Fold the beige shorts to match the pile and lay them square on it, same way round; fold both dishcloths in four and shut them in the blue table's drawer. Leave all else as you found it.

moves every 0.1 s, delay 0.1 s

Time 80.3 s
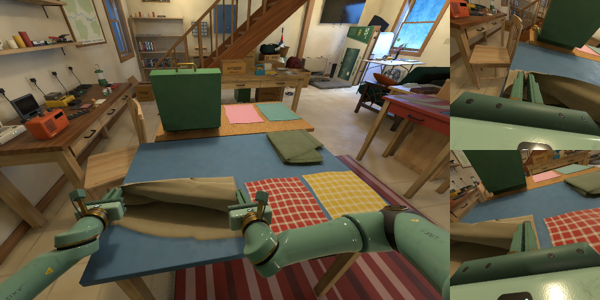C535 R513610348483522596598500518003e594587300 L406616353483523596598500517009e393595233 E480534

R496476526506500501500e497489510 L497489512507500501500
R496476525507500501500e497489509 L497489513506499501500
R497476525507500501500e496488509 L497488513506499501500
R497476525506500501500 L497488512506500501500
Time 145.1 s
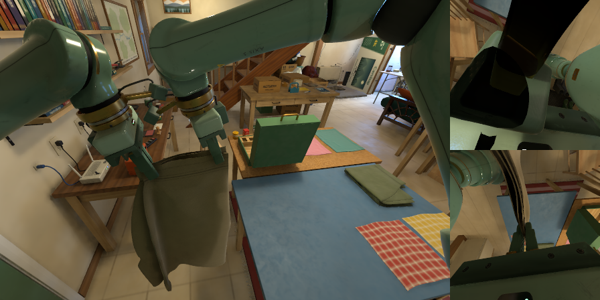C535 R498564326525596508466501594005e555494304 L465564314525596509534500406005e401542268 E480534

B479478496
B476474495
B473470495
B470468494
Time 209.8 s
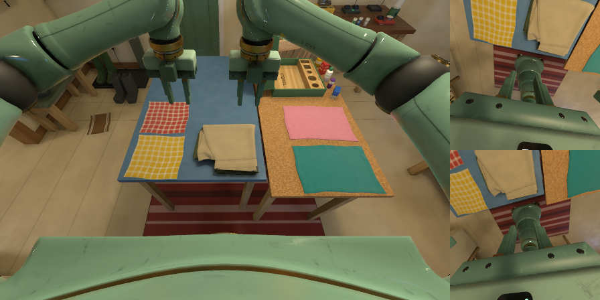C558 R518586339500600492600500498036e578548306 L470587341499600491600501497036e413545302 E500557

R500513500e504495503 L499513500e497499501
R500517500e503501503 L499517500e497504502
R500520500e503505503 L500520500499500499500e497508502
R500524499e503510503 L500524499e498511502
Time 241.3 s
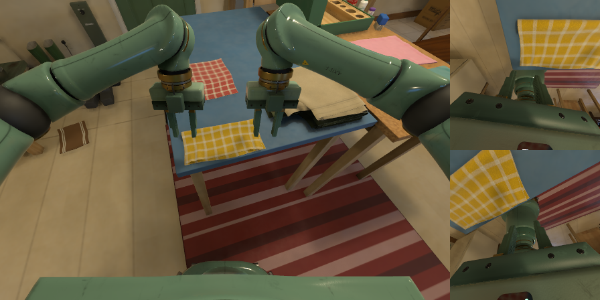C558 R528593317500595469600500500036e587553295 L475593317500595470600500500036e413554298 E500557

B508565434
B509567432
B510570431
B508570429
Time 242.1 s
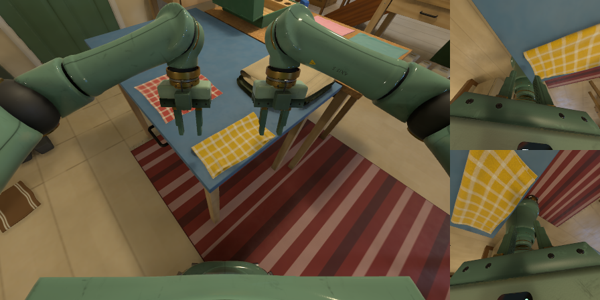C557 R533592319501595469600499500036e597553297 L480592319500595469600500500036e425552300 E500557

B508568432
B508566434
B508564436
B507561439
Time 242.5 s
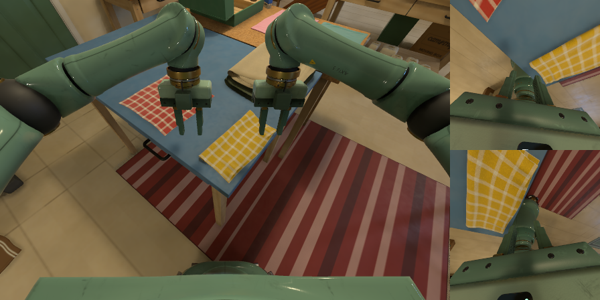C557 R533592320501595469600499500036e595553297 L481592319500595470600500500036e424552303 E500557

B506557443
B506553447
B506550451
B505545455
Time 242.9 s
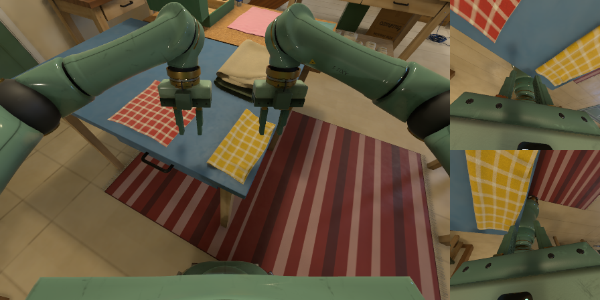C557 R533592319500595469600500500036e594553296 L480592319500595470600500500036e422552301 E500557

B505539460
B504535465
B502531471
B501525476
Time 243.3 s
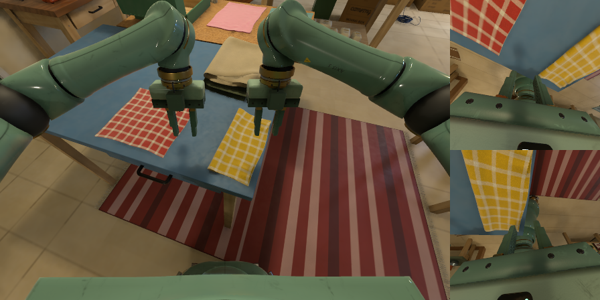C557 R528591317501595469600499500036e589551296 L475591317500595470600500500036e415552297 E500557

B501518481
B501512487
B501507493
hold
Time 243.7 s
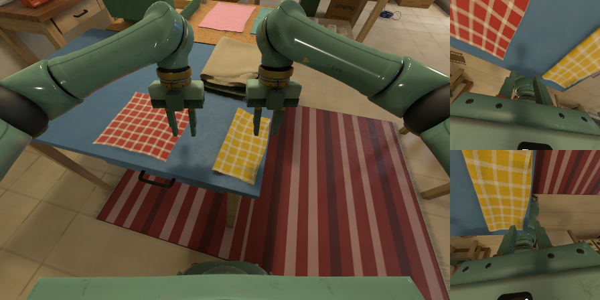C558 R528591317501595469600500500036e588551297 L475591317500595470600500500036e414552296 E500557

hold
hold
hold
hold
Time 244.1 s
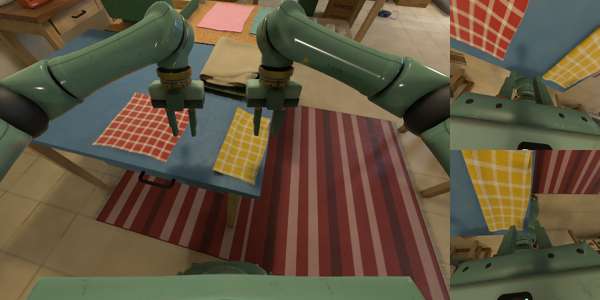C558 R528591317500595469600500500036e588551297 L475591317500595470600500500036e414552296 E500557

hold
hold
B501503499
B503507497
B505511496
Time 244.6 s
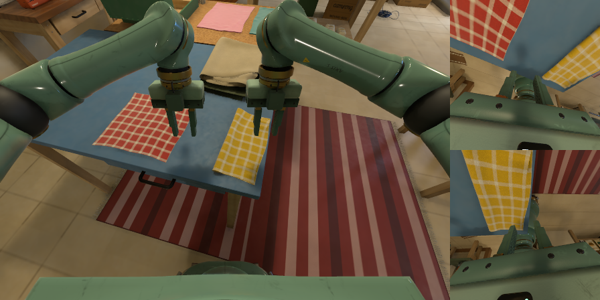C558 R527591317500595469600500500036e588551297 L475591317500595470600500500036e414552296 E500557

B507516494
B510521492
B512525490
B513529489
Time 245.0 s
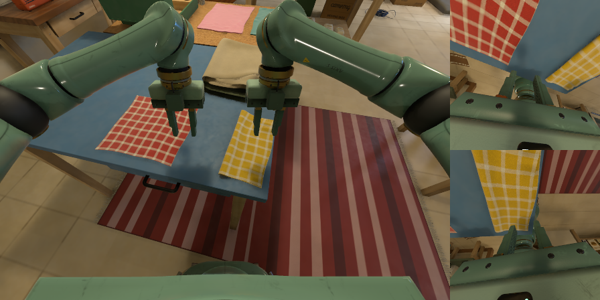C558 R528591317500595469600500500036e587551297 L475591317500595470600500500036e413552297 E500557

B515533488
B517536486
B518539485
B519542484
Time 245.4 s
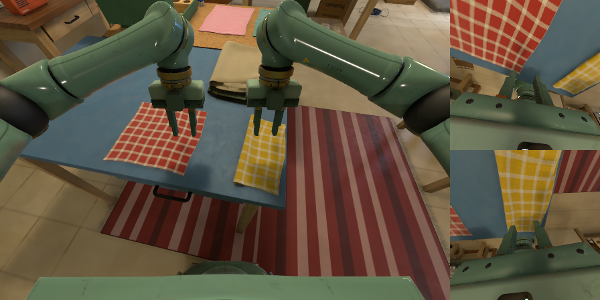C558 R528591317500595469600500500036e586551297 L475591317500595470600500500036e413552297 E500557

B520544483
B520544483
B521545483
B522546483
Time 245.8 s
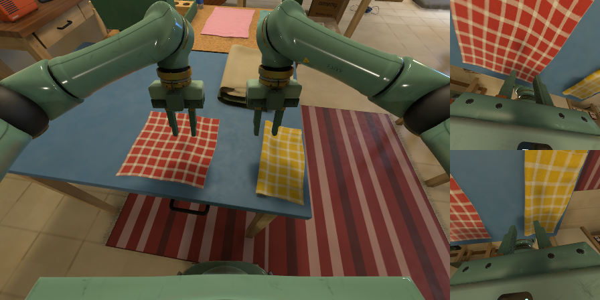C558 R528591317500595469600500500036e586551297 L475591317500595470600500500036e413552298 E500557

B521546483
B521545483
B521544484
B522543487
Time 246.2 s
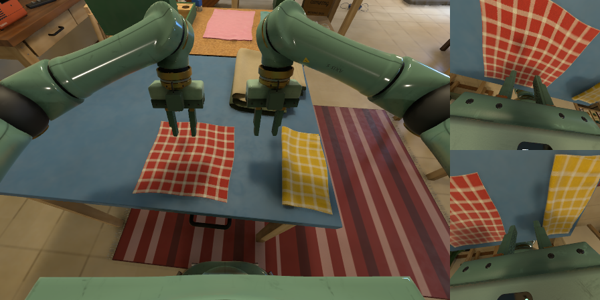C558 R528591317501595469600499500036e589551297 L475591317500595470600500500036e415552296 E500557

B524542491
B524541494
B523538496
B520532490
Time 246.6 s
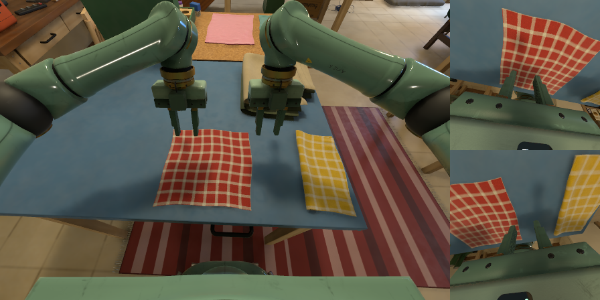C557 R531591319501595470600499500036e590553301 L478591319500595470600500500036e418553301 E500557

B518524482
B514519483
B508516490
B503513495
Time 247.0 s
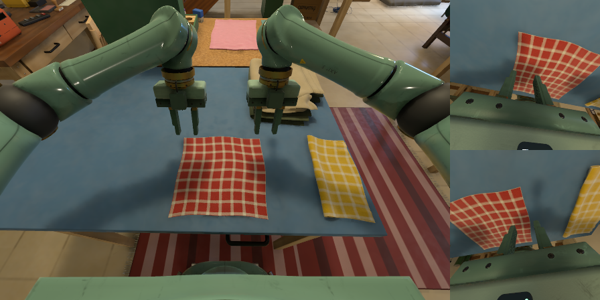C557 R528593322500595469600500500036e585554303 L475593321500595469600500500036e416555302 E500557

B500509498
B499504500
hold
hold
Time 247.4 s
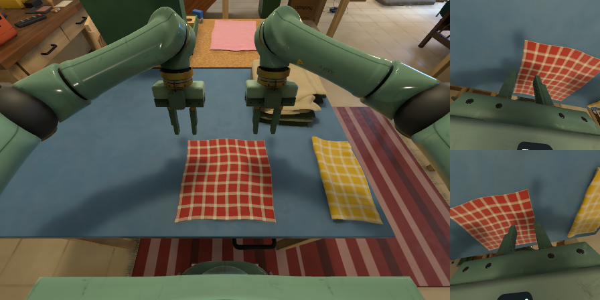C556 R528593322501595469600499500036e586555303 L475593322500595469600500500036e417556303 E500557

hold
hold
hold
R499507504497500500500 L501507504497500500500
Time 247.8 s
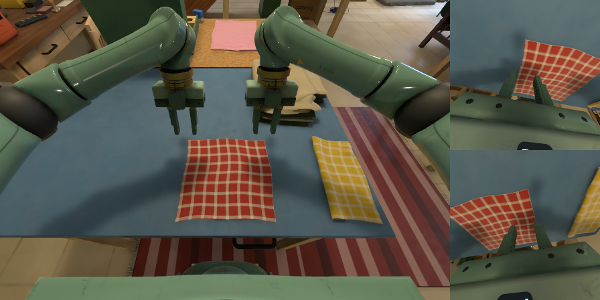C556 R528593322501595469600499500036e586555303 L475593322500595470600500500036e417556303 E500557

R498512507494500500500 L503512507494500500500
R497516511491500500500e498493502 L505517511491500500500e505493503
R496519513489501500500e494494503 L507520514489500500500
R496520512489501501500 L506520513488500500500
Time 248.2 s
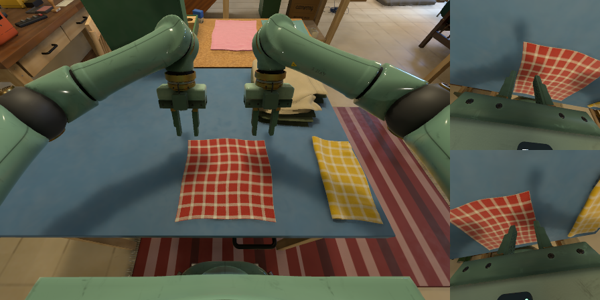C556 R527598325501591459600499500036e580555305 L476598324500591459600500500036e424556304 E500557

R496521511489501501500 L506520512488501500500
R496523511491500500500 L506522511491500500500
R497525510493500500500 L505525511494500500500
R497522509496500500500 L503522510496500500500
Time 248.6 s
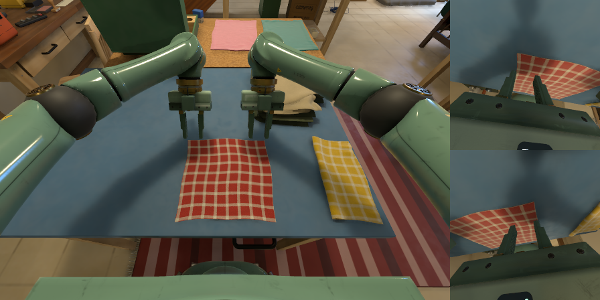C556 R526607327500583445600500499036e569559306 L478607327500583445600500500036e435559305 E500557

R498518508497500500500 L503517508497500500500
R499510507 L502510507
R499505506
L501503507
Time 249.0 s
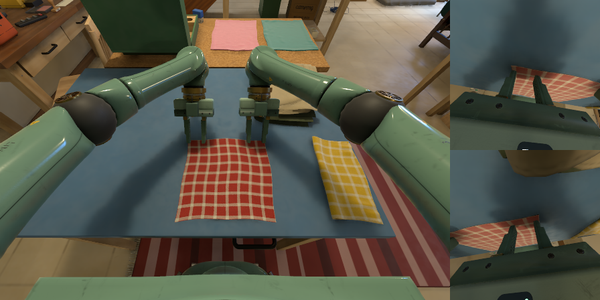C556 R526612328500581441600500500036e566561306 L478612328499581441600500499036e440561305 E500557

hold
R498503506
hold
L501503508
L501503509
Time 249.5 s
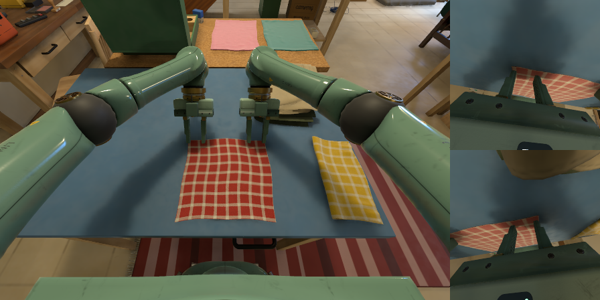C556 R526612328500581441600500499036e566561306 L478612328499581442600500499036e440561305 E500557

L501503509
hold
hold
R498504506 L503505507
R497506506 L504506507500499500500
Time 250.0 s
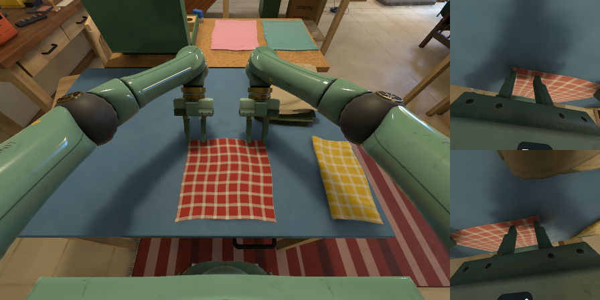C556 R526613328500581441600500499036e566561306 L478612329499581442600500499036e441561305 E500557

R497507506 L504507507
R497506506 L504507507
hold
hold
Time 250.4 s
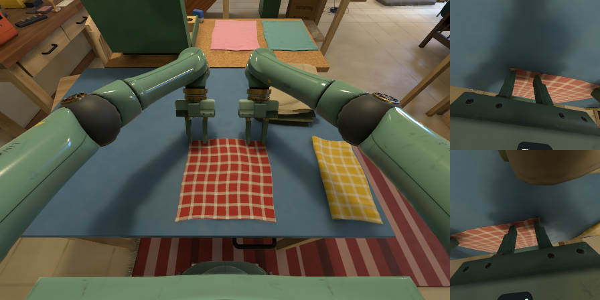C556 R525614328500581441600500500036e565562306 L480613329499581442600500499036e442562305 E500557

hold
R498505507500500500497 L501506508499498501497
R498505507500500500496
R498505507 L501507508500499500500
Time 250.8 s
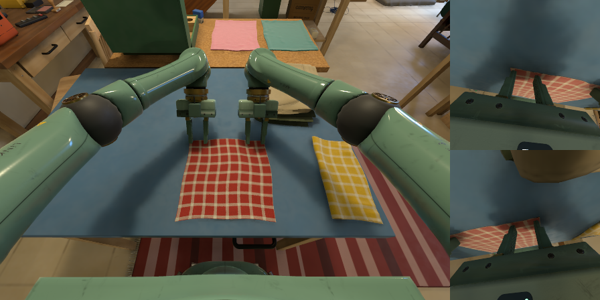C556 R525614328500581441600500500033e565562306 L480613329499581441600500499036e442562305 E500557

R498505507500501500497 L501507508500499500497
R497505507
R498505507500501500497 L501507508500498501497
R498505507
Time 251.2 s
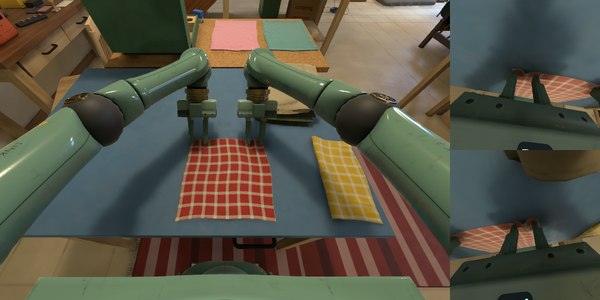C556 R525614328500581441600500500026e564562306 L481613329499581441600500498027e443562305 E500557

R498505507500500500497 L501507508500498500497
hold
R498505507500501500497 L500507509500498501497
R497505507 L501507509
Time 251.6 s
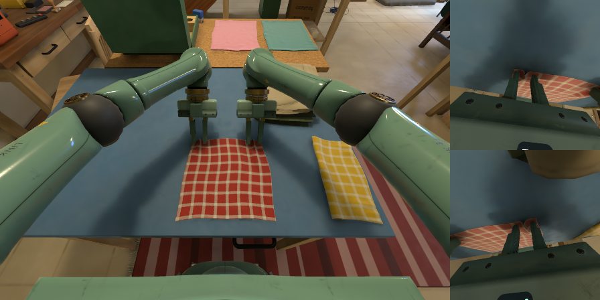C556 R524614328500581441600500500021e564562306 L481613329500581442600499499021e443562305 E500557

R498505507500500500497 L501507508500499501497
R498505507 L501507508
R498505507500501500497 L500507508499498500497
L501507509
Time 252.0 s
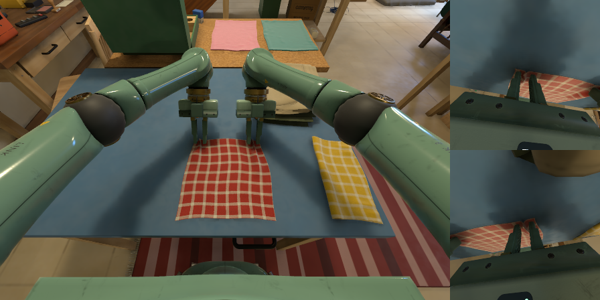C556 R524614328500581441600500500015e563562306 L482613329499581442600500499015e444561305 E500557

R498505508500501500497 L501507509500498501497
hold
R498505507500500500497 L500507509500498500497
R498505507
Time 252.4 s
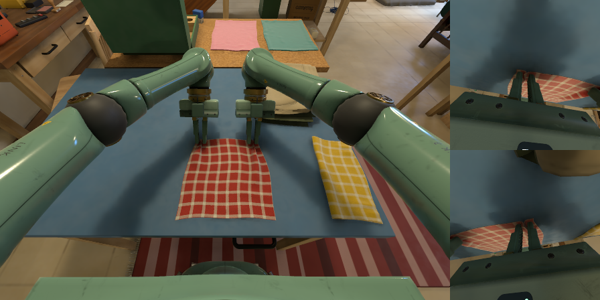C556 R523614328499581441600500500008e563561306 L482613329499581442600500499009e444561305 E500557

R498505507500501499497 L500507509500498501497
R498505507
R498505508 L500507509
hold
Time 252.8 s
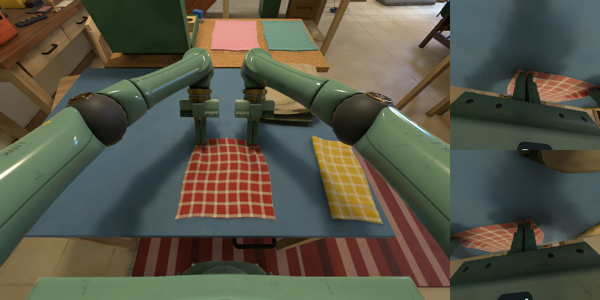C556 R523614328500581441600500499003e562561306 L482613329499581442600500499003e445561305 E500557

hold
R499505507
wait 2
R499500506501500500497 L501502507501499500497
R499494504503500500500 L501497505502499500500
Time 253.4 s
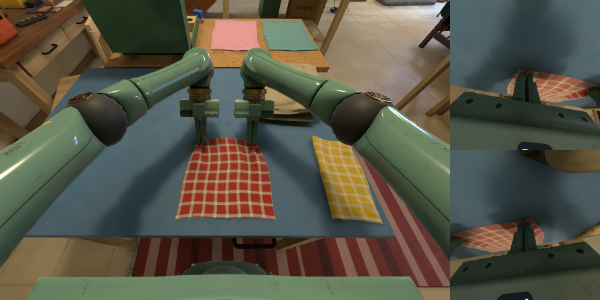C556 R523613328500581442600500499002e563561306 L483613328499581442600500499003e444561305 E500557

R500487500505500500500 L500490502504499500500
R500483496506500500500 L500484497507500500500
R500483494509500500500e541491496 L500483494510500500500e455493497
R500485492513500500500 L500485492513500499500
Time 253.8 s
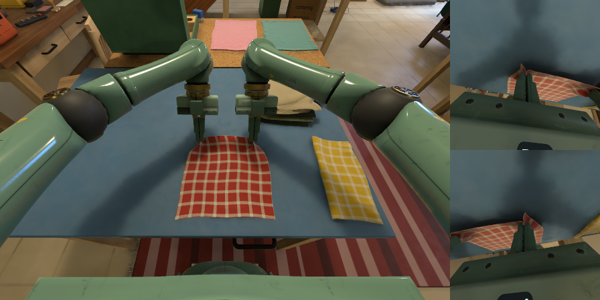C556 R523606325500587451600500500002e573559305 L482606326499587451600500499002e433560305 E500557

R500485491514500500500 L500486491514500499500
R499485490514500500500 L500486489514500500500
R499487490514500500500 L500487489514500500500
R500489490514500500500 L500488490514500500500
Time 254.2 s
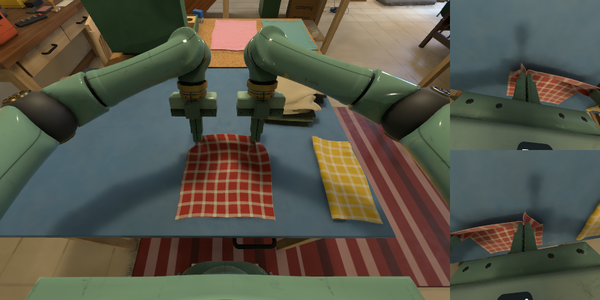C556 R523599320500596473600500499002e585557303 L482599320500596472600500499002e421558303 E500557

R500491491514500500500e520491495 L501491491515500500500
R499493492515500500500 L501493492515500500500
R499495492515500500500 L500494492515500500500
R500495492515500500500 L500494492515500499500e487490497
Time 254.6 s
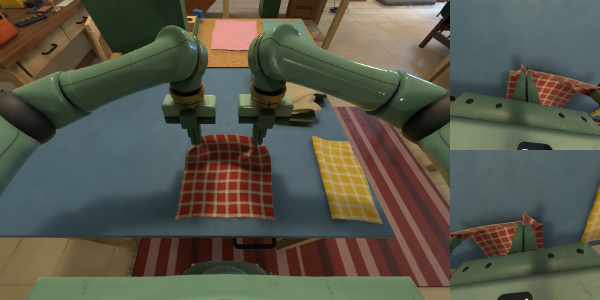C556 R523595315500600496600500499002e591556301 L482595315500600495600500499002e414557302 E500557

R500495491515500500500 L501495492515500499500e490490498
R499496492514500500500 L501495492514500500500e493486501
R499497494511500500500 L500497494511500500500
R499499496508500500500 L500499496508500500500
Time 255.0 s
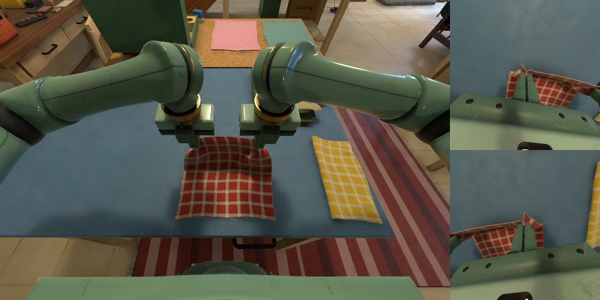C556 R523592310500599517600500499002e593555301 L482592311500599517600500499002e411557300 E500557

R499500499504500500500 L501500499504500500500
hold
L501502502500500500500
hold
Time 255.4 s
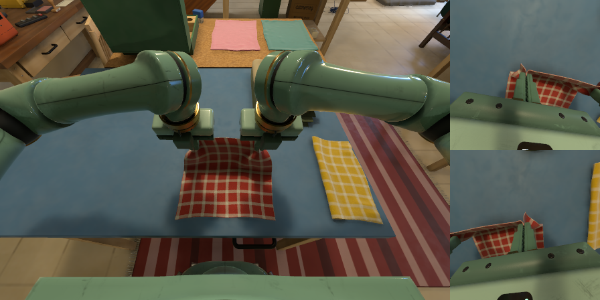C556 R523591309500598521600500500002e594554300 L482592310500598520600500499002e411556300 E500557

hold
L501501503
R500502503
R500502504 L501502504 B499500500
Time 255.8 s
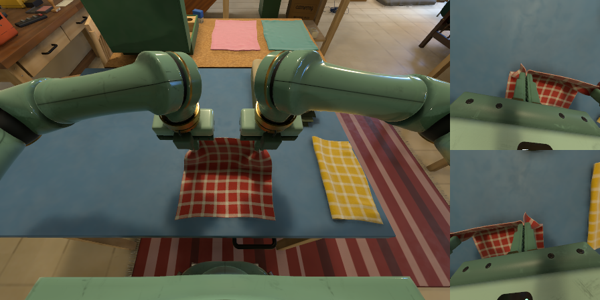C556 R523592310500598521600500500002e594554300 L482592310500598520600500499002e411556300 E500557

R499501506 L501502505 B497500500
R499501506 L501501506 B496500500
R499501507 L500501507 B495500500
R499502509 L500502509 B494500500
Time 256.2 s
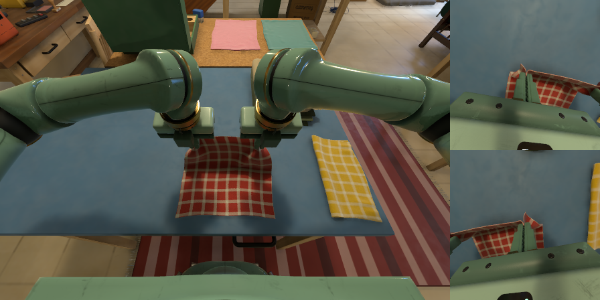C556 R523592311500598521600500500002e594554300 L482592312500598520600500499002e411556300 E500557

R499501509 L501501510 B493500500
R499501510 L501501510 B492500500
R499501511 L501501511 B491499500
R498501512 L500501513 B490499500
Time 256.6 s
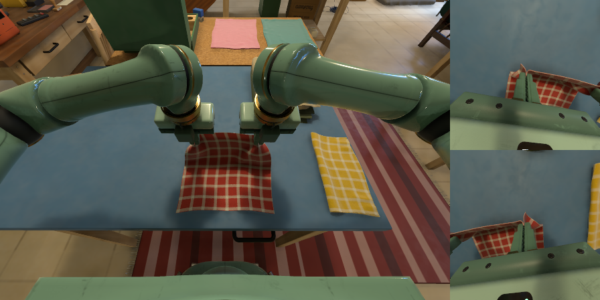C556 R523592315500598520600500500002e593555300 L482592315500598520600500499002e412557300 E500557

R499501513 L501500513 B490500500
R499500512e499493502 L501500512 B491500500
R500498510e500495501 L501499511 B491500500
R501497510e499495501 L501497510 B490500500
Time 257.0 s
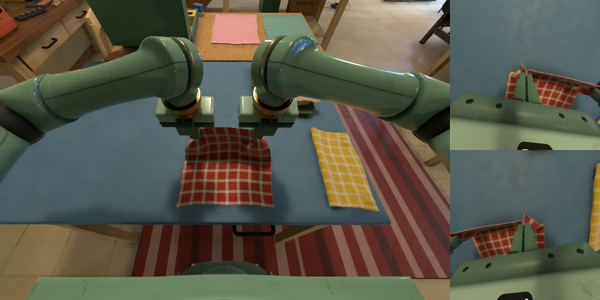C558 R522591316500598519600500500002e593553295 L482592317500598519600500499002e412554295 E500557

R501495507e498497501 L500495507 B491499499
R500498510 L499498510 B486499500
R499499512 L499499512e504505500 B483500500
R499500515 L499500515e505506500 B482500500
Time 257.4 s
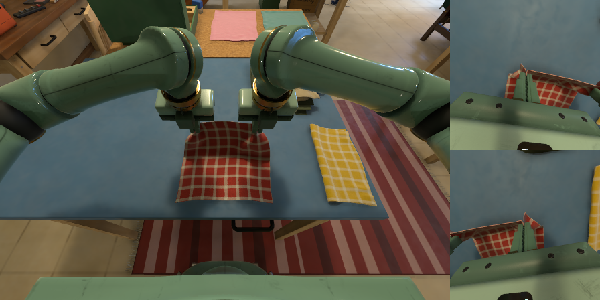C558 R522590321500598520600500500002e591553295 L482590321500598520600500499002e413554295 E500557

R499500516 L499500516e505505501 B481499500
R500500516 L500499516 B481499500
R500499516 L500499516 B482500500
R499499516 L499500516 B483500500
